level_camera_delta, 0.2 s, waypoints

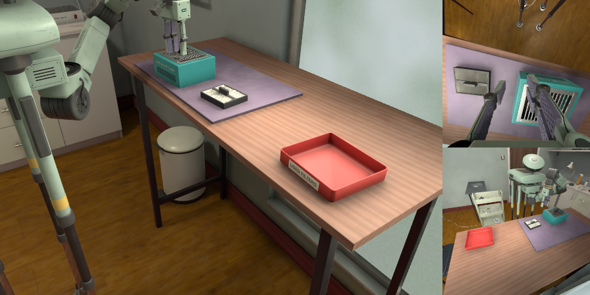R -142 354 1141, 0 100 0, -73 0 68, 40. Base. Camera 509, -1 54 84, 100 1 0

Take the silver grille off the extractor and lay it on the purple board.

R500499522500472500500
